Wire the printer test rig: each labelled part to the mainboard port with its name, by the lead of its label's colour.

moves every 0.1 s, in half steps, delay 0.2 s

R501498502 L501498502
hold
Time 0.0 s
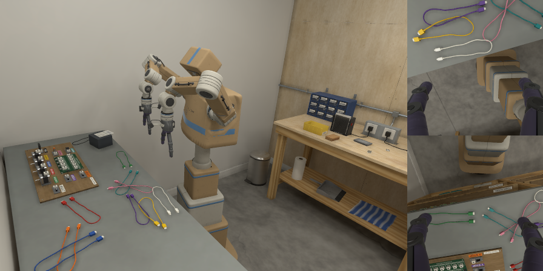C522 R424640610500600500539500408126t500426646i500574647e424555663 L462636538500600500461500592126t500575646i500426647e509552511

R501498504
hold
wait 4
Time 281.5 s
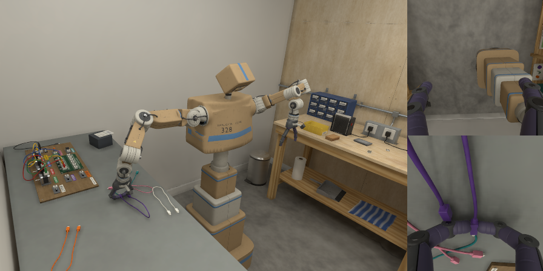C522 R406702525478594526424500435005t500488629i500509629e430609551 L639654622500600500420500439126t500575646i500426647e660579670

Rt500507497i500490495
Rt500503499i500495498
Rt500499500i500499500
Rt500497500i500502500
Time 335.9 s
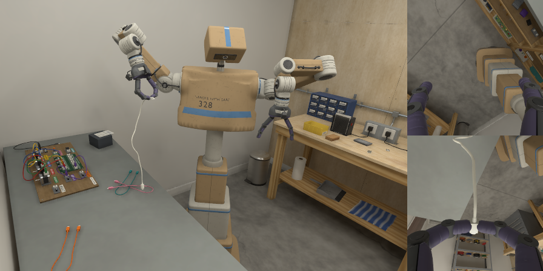C522 R443572521539588473557500582006t500487629i500510630e400517599 L581608527500600500400500506126t500575646i500426647e628533550

B456459466
B455459465
B457461466
B460463468
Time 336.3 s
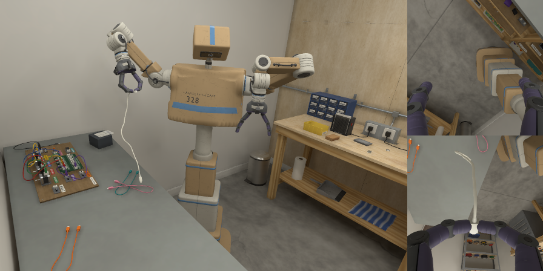C522 R420572548536588469565500576006t500487629i500510630e385517630 L557608540500600500401500516126t500575646i500426647e607533559

B462464471
B465467473
B470472477
B475477481
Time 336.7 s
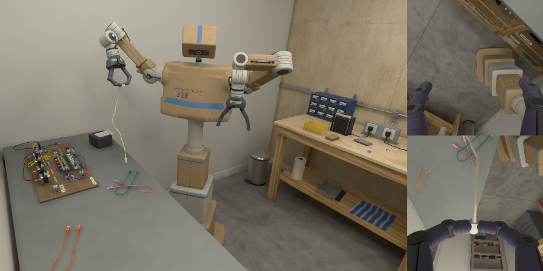C522 R401572574534588466571500570006t500487629i500510630e373517658 L537608555500600500403500524126t500575646i500426647e589533569

B481482485
B487488489
B493493494
hold
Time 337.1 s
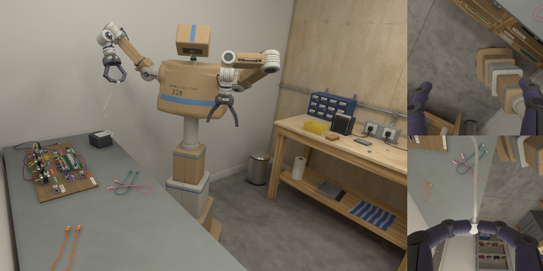C522 R392572589532588464575500567006t500487629i500510630e369517673 L527608563500600500404500529126t500575646i500426647e580533574

hold
hold
hold
hold
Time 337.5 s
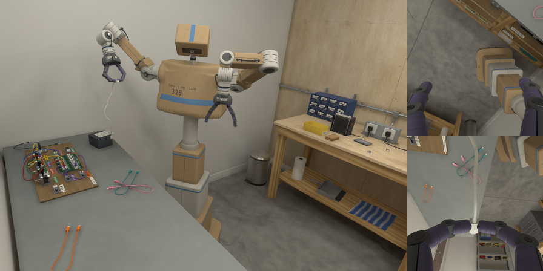C522 R392572589532588465575500566006t500487629i500510630e368517675 L527608563500600500404500529126t500575646i500426647e579533575

hold
hold
hold
hold
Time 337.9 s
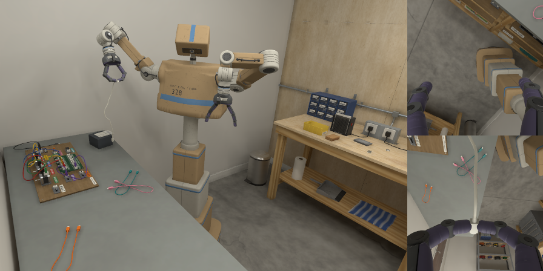C522 R392572590532588464575500566006t500487629i500510630e368517675 L527608564500600500404500529126t500575646i500426647e579533575

hold
hold
hold
hold
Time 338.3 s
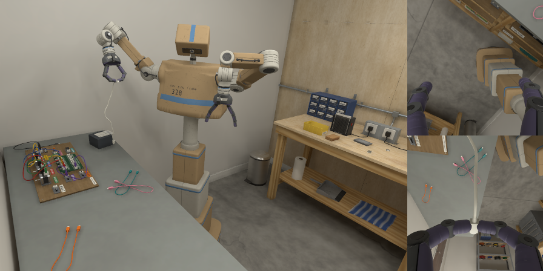C522 R392572590532588465575500566006t500487629i500510630e368517675 L527608563500600500404500529126t500575646i500426647e579533575

hold
hold
hold
hold
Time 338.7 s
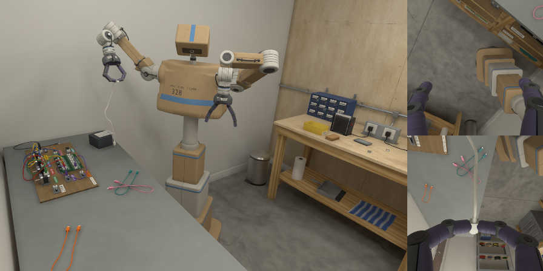C522 R392572590532588464575500566006t500487629i500510630e368517675 L527608563500600500404500529126t500575646i500426647e579533575

hold
hold
hold
hold
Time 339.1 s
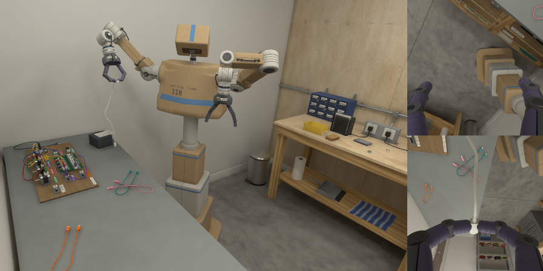C522 R392572590532588465575500566006t500487629i500510630e368517675 L527608563500600500404500529126t500575646i500426647e579533575

Rt500515490i500476481
hold
hold
hold
